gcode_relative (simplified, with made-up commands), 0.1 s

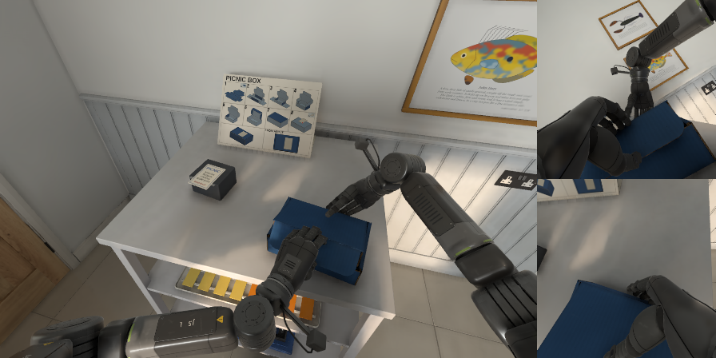R 573 -118 961, -33 71 -62, 76 -19 -62, 96, tips 15 -12 123, 21 106 124, 4 107 125, -13 107 122, -25 95 106. L 427 -72 974, 66 -42 -63, -59 24 -77, 45, tips 15 -15 124, 21 -74 125, 4 -76 125, -13 -73 122, -27 -74 109. Base. Head 6 41. Camera 76 7 1491, 76 7 -65, 10 -100 0

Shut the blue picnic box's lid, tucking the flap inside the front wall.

T1 G91 G1 X0.6 Y-0.2 Z0.1
T2 G91 G1 X2.2 Y-0.3 Z-0.2 A-0.1 B-0.5 C0.0 S23.3
T2 M100 (thumb) -0.1 1.8 0.8
T2 M100 (index) 1.0 -1.2 0.8
T2 M100 (middle) 0.1 0.1 1.0
